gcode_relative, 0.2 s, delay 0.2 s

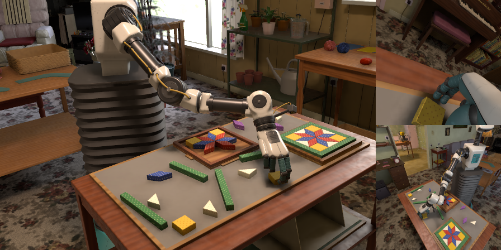R 491 -644 39, 0 0 -100, 16 -99 0, 55, tips 14 12 124, 24 82 126, 6 82 125, -10 40 66, -21 39 60. Base. Camera 158 -1607 656, 6 91 -41, 99 -9 -5

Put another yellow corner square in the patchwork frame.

G91 G1 X-0.1 Y-0.4 Z-0.8 A0.0 B0.0 C0.0 S45.4
M100 (thumb) 1.0 6.1 0.0
M100 (index) 0.0 -5.2 0.0
M100 (middle) 0.1 -5.4 0.1
